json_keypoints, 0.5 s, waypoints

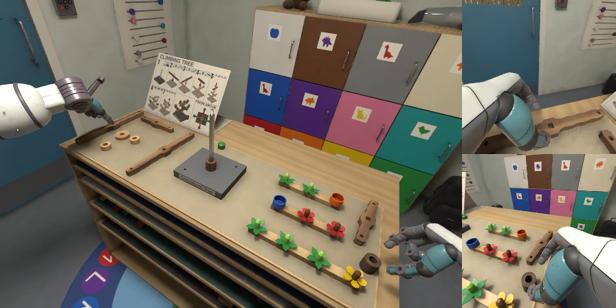R 731 -485 84, -3 53 -85, 100 4 -1, 30, tips 22 23 153, 22 93 155, 8 54 93. L 823 609 75, 53 -3 -85, -6 -100 0, 32, tips 21 -22 154, 22 -94 155, 9 -55 93. Base. Camera 277 -255 572, 73 34 -59, 46 -88 7
{"right": {"points": [734.9, -548.2, 185.6, 705.9, -485.8, 84.1, 756.3, -483.8, 83.5], "thumb": [21.7, 22.7, 152.9], "index": [21.8, 93.0, 154.6], "middle": [8.5, 54.2, 93.1]}, "left": {"points": [760.0, 613.2, 176.8, 821.6, 583.2, 74.8, 824.6, 635.6, 74.7], "thumb": [21.4, -21.5, 153.6], "index": [21.7, -94.1, 154.8], "middle": [8.9, -54.7, 92.9]}, "base": [0.0, 0.0, 0.000]}

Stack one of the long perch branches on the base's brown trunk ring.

{"right": {"points": [734.9, -548.1, 185.6, 705.8, -485.7, 84.1, 756.5, -483.6, 83.5], "thumb": [21.7, 22.6, 152.9], "index": [21.5, 92.8, 154.4], "middle": [8.4, 54.2, 93.8]}, "left": {"points": [778.9, 608.5, 150.5, 840.4, 578.7, 48.5, 843.4, 630.9, 48.4], "thumb": [21.4, -21.3, 153.6], "index": [21.6, -93.3, 154.8], "middle": [8.9, -54.8, 93.0]}, "base": [0.1, -0.1, 0.000]}
